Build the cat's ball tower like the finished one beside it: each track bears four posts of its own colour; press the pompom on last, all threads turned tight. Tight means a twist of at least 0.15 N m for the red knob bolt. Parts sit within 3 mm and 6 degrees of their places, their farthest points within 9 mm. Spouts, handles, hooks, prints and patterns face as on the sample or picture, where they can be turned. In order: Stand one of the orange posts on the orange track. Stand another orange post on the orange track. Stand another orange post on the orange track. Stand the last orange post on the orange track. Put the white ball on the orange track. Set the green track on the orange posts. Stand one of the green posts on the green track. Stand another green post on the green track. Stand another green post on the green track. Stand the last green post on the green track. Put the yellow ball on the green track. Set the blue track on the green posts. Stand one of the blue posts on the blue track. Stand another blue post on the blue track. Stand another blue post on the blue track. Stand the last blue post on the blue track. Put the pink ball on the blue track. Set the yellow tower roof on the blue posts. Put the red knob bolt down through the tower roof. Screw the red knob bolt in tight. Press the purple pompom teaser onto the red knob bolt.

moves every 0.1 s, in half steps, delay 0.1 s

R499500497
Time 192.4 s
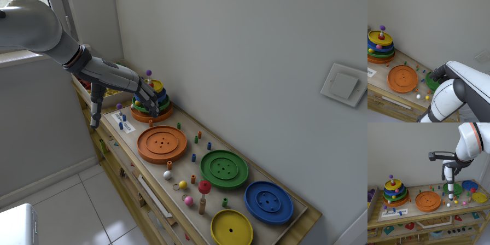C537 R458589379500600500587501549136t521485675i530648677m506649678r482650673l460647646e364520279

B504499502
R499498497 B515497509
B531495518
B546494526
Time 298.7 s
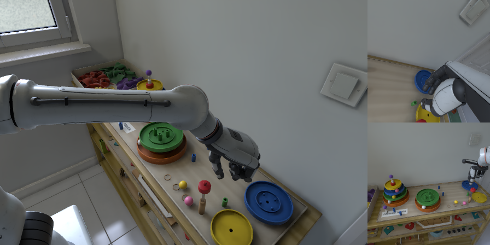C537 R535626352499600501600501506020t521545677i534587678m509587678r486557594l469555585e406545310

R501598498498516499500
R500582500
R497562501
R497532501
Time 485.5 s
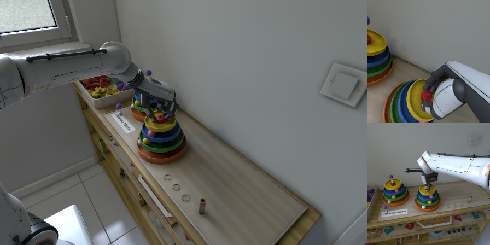C537 R480621422500600501593500536027t519542676i534588678m509591678r485561580l469559572e407545312

hold
hold
R499506502499512502500
R499506502499526502500
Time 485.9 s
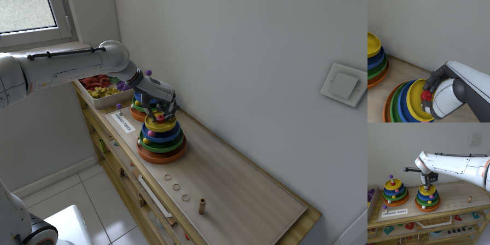C537 R480621422501600501595499532027t520542676i534588677m509591677r485561580l469559572e407545313

R499506502500538500500
R500506500500542500500
R500506500499536502500
R500506500499526502500
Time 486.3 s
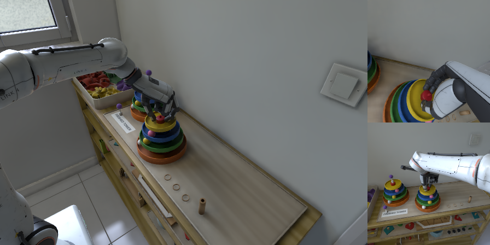C537 R480621422500600501600499506027t520542676i534588677m509591677r485561580l469559572e409545320

hold
R500506500498506499500
hold
hold
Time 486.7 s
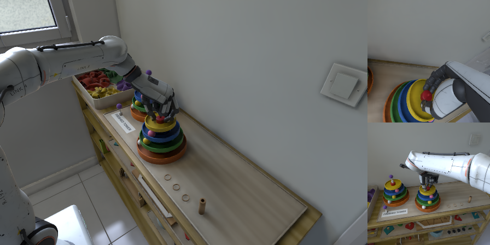C537 R480621422501600500600499497027t520542676i534588677m509591677r485561580l469559572e410546322

R500506500501512503500
R500506500501526503500
R500506500500538500500t509524493i498490497
R500506500500542500500
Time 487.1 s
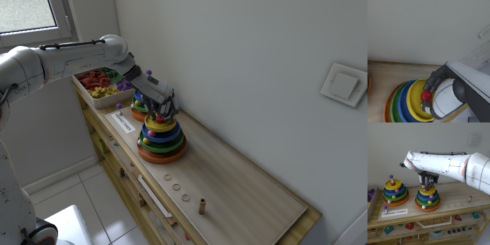C537 R480621422500600500599500485027t520542676i534588677m509591677r485561580l469559572e411546326

R500506500499536502500
R500506500499526502500
R500506500499514502500
hold
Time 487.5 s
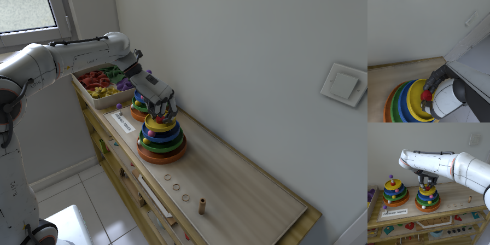C537 R480621422500600500593500464027t520542676i534588677m509591677r485561580l469559572e413548332

hold
R500506500500514500500
R500506500500528500500
R500506500500536500500
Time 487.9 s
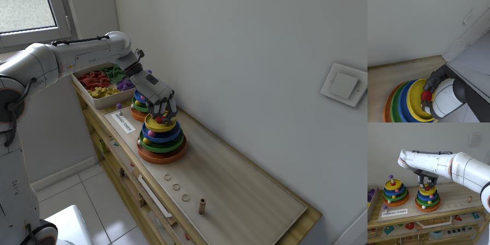C537 R480621422501600500590499457027t521542676i534588677m509591677r485561580l469559572e414549335

R500506500499542502500
R500506500499536502500
R500506500501526503500
R499506497502514501500
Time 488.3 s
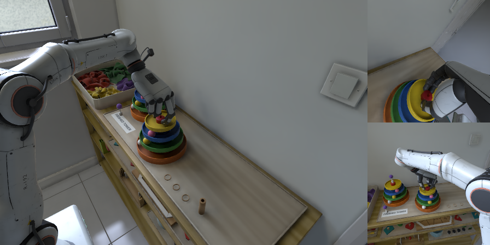C537 R480621423501600500577499436026t523542676i534587677m509592677r485561580l469559572e417552343

hold
hold
R496504498499502502500t503517495i499494498m499490497
R496502498t501506498i500498499m500496499
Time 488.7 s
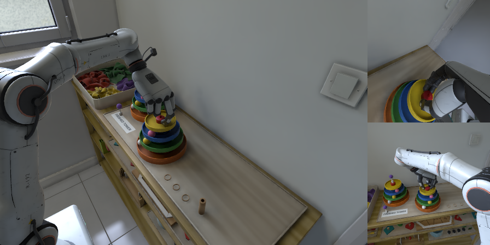C537 R481621423501600500575500433026t524542676i533587677m509592677r485561580l469559572e417552343

R497500496t500499500i500501500m500501500
R497496496t500499500i500501500
R497478496t500498500i499502500m500501500
R499456497t500498500i499502500m500502500
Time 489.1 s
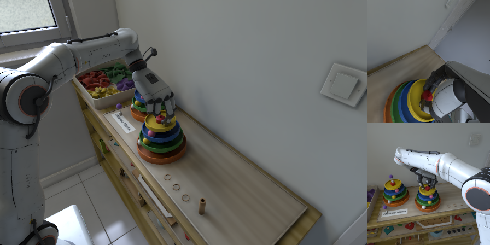C537 R480621423500600500574500433030t524540676i534589677m509594678r485561580l469559572e417552343

R499440497t500495500i500507500m500505500r500499502l500499502
R499440497t499495500m500504500r500500505
R499462497t498496500i500506500r500498505l501498507
Rr501495506l501499504
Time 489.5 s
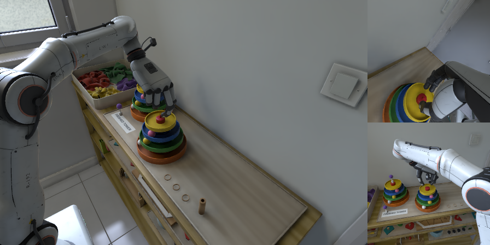C537 R480609423500600500574500433041t524535676i534596677m509598678r486560583l469558575e417552344

R501500498t498499500r500497506l502497505
Ri500501501r500498505l501498504
Rl501498504
Rr500500503l500500503
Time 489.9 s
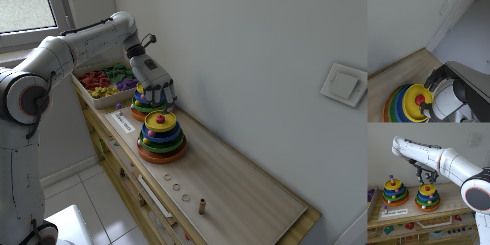C537 R480609423500600500574500433043t521534676i533599678m509598678r486556590l470555582e418552344

Rr500501502 B496500500
Rr500501502l500501502 B483500500
B467500500
B456500500
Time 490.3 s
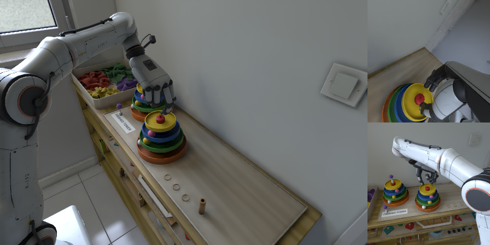C537 R479609422500600500574500433043t521534676i533599678m509598678r486557593l470555584e415552342

B452500500
B458500500
B471500500
B488500500
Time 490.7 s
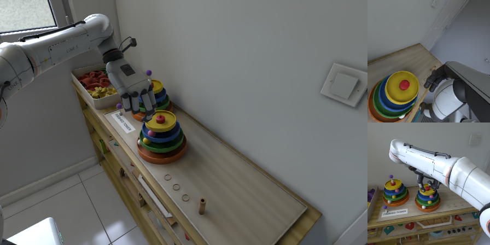C537 R461608408500600500574500433043t521534676i533599678m509598678r486557594l470555585e398552329

hold
hold
hold
hold
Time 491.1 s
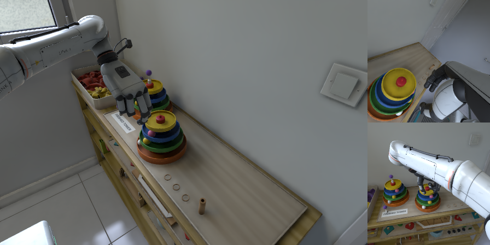C537 R460609408500600500574500433043t521534676i533599678m509598678r486557594l470555585e398552329

hold
hold
hold
R499508497e500510500
R499524497e500526500
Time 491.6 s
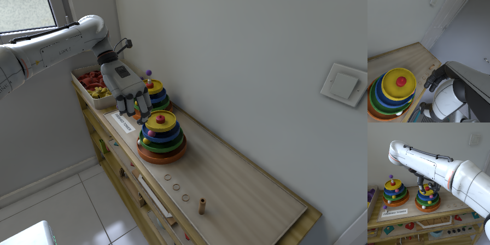C537 R460609408500600500574500433043t521534676i533599678m509598678r486557594l470555585e398552329

R499540497e500538500
R502548496e500542500
R502548496e500542500
R500542496e500542500
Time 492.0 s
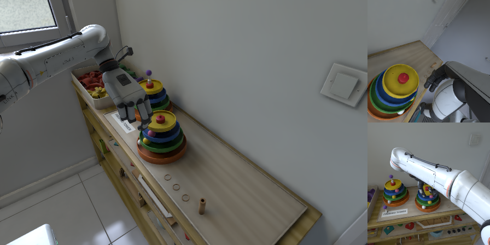C537 R460618408500600500574500433043t521534676i533599678m509598678r486557594l470555585e398562329

R499528497e500542500
R499512497e500528500
hold
hold
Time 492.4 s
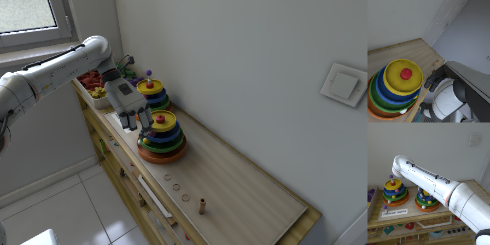C537 R460624408500600500574500433043t521534676i533599678m509598678r486557594l470555585e398568329

hold
hold
hold
Rt500495502i500507502m499495497
Rt499480503i496523503m498476481
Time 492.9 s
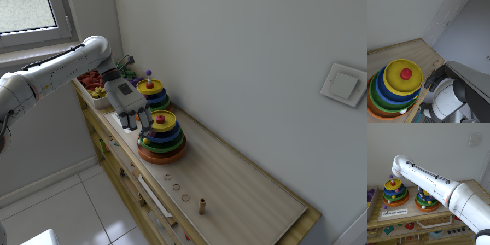C537 R460624408500600500574500433045t521533677i534601679m509597677r486557594l470555585e398568329

Rt500464501i495538500m499468457
Rt501460497i493538496m501475445
Rt501472496i492524495m502490455
Rm501497480
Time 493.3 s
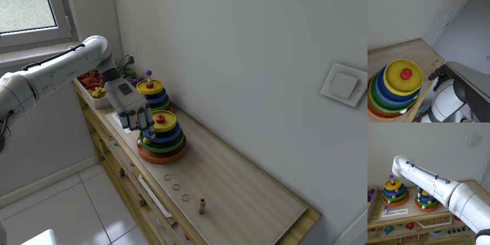C537 R460624408500600500574500433095t522489676i525647677m508563616r486557594l470555585e398568329

Rm500498491
Rt500499500i499500500m500500495
R500498496503500499500t500507502i499497501
R502496492512498490500t500513502i499492502
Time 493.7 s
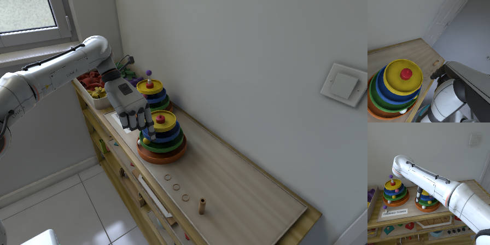C537 R460624408500600501574500433097t521486676i522648677m509562606r486557594l470555585e398567328

R505496487521496482500t500513501i500489502
R504496484527494478500t500509500i500489501
R504500484530494478500i500490500
R504502484533496477500i500491500
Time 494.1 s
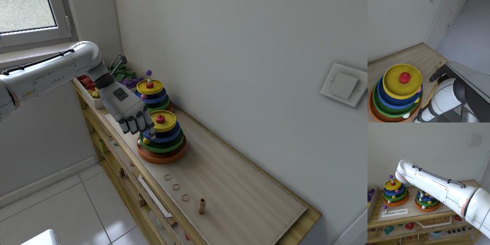C537 R462624406514597518577501436074t522501678i521632679m509562606r486557594l470555585e392562314

R505504482533496477500t500502498i500491499
R505504482531494476500t500509499i500491499
R504504484531494476500t500511500i500490500
R504504484531496476500t500512500i500488500
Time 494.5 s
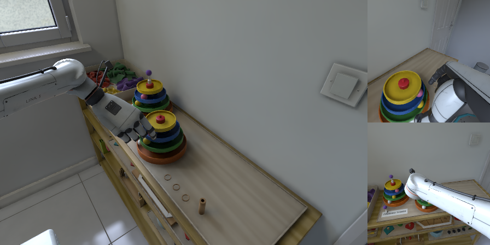C537 R464624405530586542579502439061t522509677i522620678m509562606r486557594l470555585e386560296

R506506485528496477500t500511500i500488500
R506508485530496478500t500510500i500488500
R508510486530496478500t500510500i500488500
R508510486528496477500t500510500i500488500
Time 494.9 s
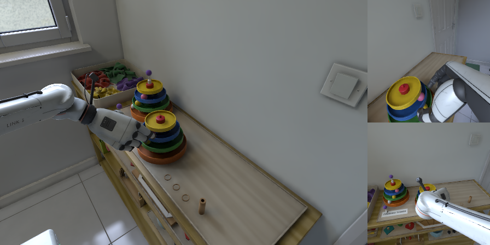C537 R466625403541568560582501442039t522522677i522603678m509562606r486557594l470555585e383560284

R506512489525496479500t500510500i500495500
R502508492516496488500t500510500i500496500
R500502496506500497500t500500499
Rt500504499i500491499m500500498r500501498l501500498
